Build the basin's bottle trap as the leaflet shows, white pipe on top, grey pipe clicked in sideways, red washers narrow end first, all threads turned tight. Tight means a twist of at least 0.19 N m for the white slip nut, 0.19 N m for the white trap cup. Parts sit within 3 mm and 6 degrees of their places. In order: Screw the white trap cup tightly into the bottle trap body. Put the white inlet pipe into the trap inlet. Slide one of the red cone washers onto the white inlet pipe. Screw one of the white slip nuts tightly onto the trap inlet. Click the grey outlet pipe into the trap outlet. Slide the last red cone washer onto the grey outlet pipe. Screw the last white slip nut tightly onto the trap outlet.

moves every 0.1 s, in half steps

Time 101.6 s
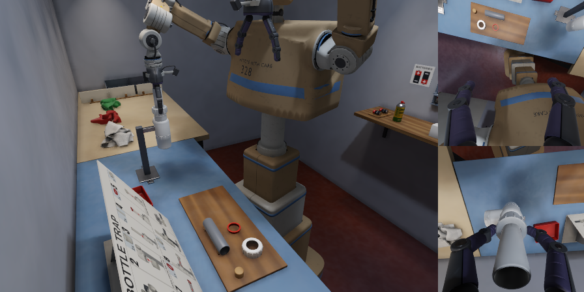C528 R441584491500600500520500402049t500468645i500533646e445499544 L525532448500600500436500577126t500575646i500426647e577469429

R504500502500624500500
R504500502500624500500e501502495
R504500502500616500500t500515496i500476494e501500495
R504500502500584500500t500505499i500492499
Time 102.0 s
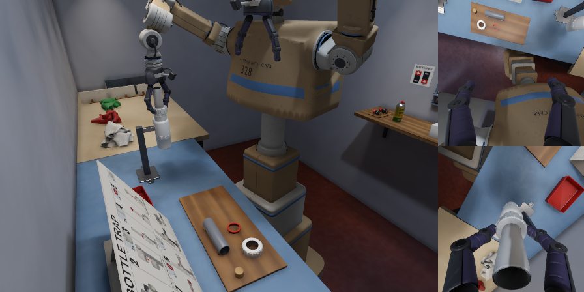C528 R442584491499600500443500418049t500468645i500533646e445499543 L525532448500600500436500577126t500575646i500426647e577469429

Rt500499500i500501500
R504500502500480500500t500497500i500503500
R503498501500436500500t500495500i500504500
R503498501500404500500t500494500i500504500e511484496
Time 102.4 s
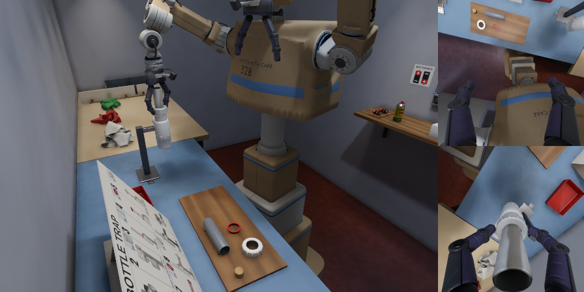C528 R442584491499600500461500408057t500463645i500537646e445498543 L525532448500600500436500577126t500575646i500426647e577469429

R503496501502388499500t500496500
R503496501502380499500i500501500
R503496501500378500500
R501498502500378500500
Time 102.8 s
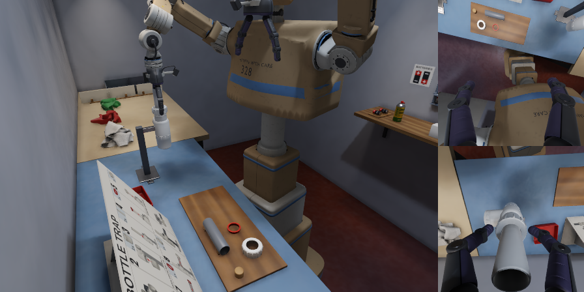C528 R442584491500600500544500410062t500461645i500539646e447495543 L525532448500600500436500577126t500575646i500426647e577469429

R501498502500380500500
R503496501500380500500e501502497
R504496502500376500500
R504498502500378500500e498504497
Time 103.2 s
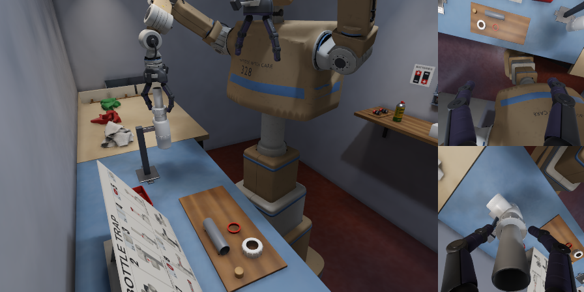C528 R442584491500600500596500473062t500461645i500539646e448494543 L525532448500600500436500577126t500575646i500426647e577469429

R503498501500378500500
R503498501500376500500e499504494
R503496501501378502500e498504497
R503498501500378500500
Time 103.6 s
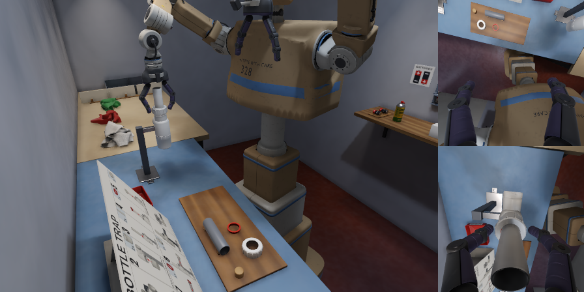C528 R442584491500600500583500556062t500461645i500539646e448494543 L525532448500600500436500577126t500575646i500426647e577469429

R503498501500378500500e500502496
R503498501500380500500
R503496501500380500500e499504498
R503496501500380500500
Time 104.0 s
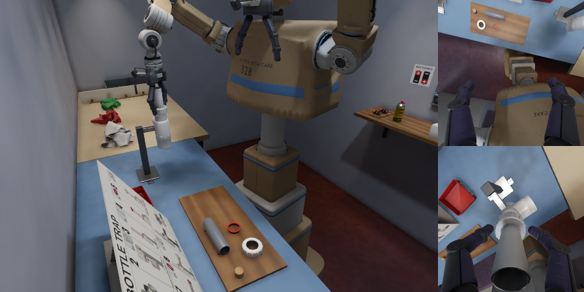C528 R442584491500600500513500599062t500461645i500539646e448494543 L525532448500600500436500577126t500575646i500426647e577469429

R504498502500376500500e499504498
R502498503500378500500
R503498501500378500500e496506498
R503496501500378500500
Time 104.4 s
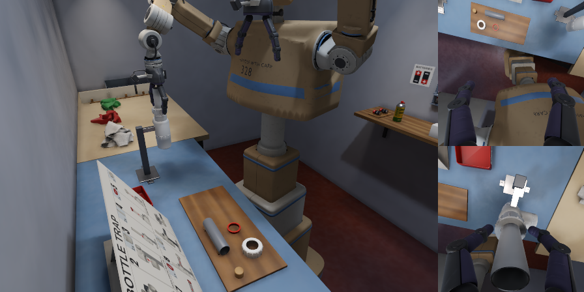C528 R442584491500600500434500575062t500461645i500539646e448494543 L525532448500600500436500577126t500575646i500426647e577469429

R503498501500378500500e498504497
R501498502500376500500
R503498501500382500500t500506500i500494500
R503496501500420500500t500502500i500497500
